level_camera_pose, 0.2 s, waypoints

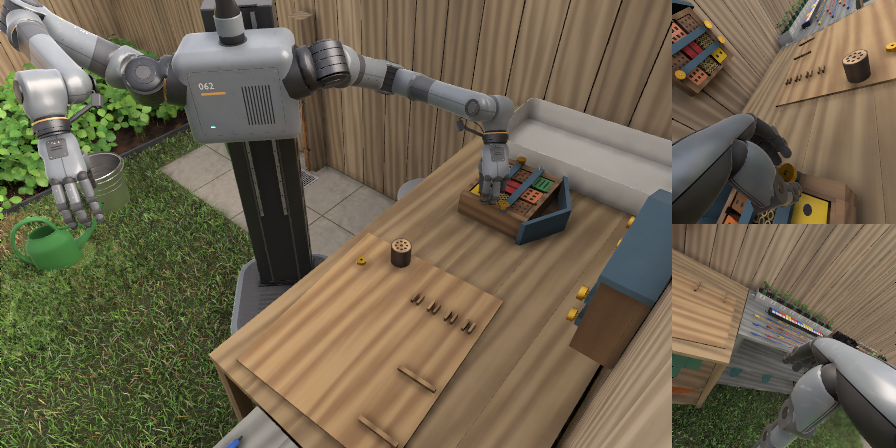R -518 592 728, 1 100 0, 37 0 -93, 96, tips 17 -13 122, 29 106 123, 6 107 125, -18 107 121. L 357 845 998, -2 100 0, 1 0 100, 33, tips 17 -21 123, 26 -71 124, 6 -72 125, -13 -40 66. Base. Camera 946, -4 68 73, 100 5 0
R370648432501600500537500407096t500500500i500500500m500500500r500500500 L589711500498600500501500600033t500500500i500500500m500500500r500500500 B500500500

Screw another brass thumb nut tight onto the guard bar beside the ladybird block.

R370648432500600499536499407096 L589711499498600500457500590033t500499500r500500501
